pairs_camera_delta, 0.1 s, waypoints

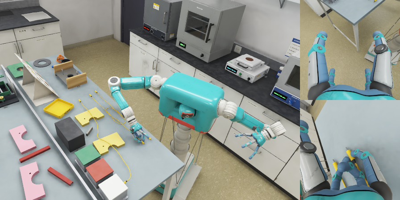R -56 278 1583, 45 89 3, -52 23 82, 67, tips 0 -98 105, 11 0 123, 0 -17 79, -12 0 123. L 562 279 1388, -82 52 24, -43 -83 35, 126, tips 0 73 123, 73 0 123, 0 -73 123, -73 0 123. Base. Camera 1214, 8 -78 -61

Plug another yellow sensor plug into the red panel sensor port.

R: position x=+6 y=-5 z=-11 grip=-1 index index_x=-1 index_y=+0 index_z=+0 middle middle_x=+0 middle_y=+0 middle_z=+0 ring ring_x=+1 ring_y=+0 ring_z=+0 | L: position x=+0 y=+1 z=+0 | base forward=+0 left=+0 turn_left=+0.0
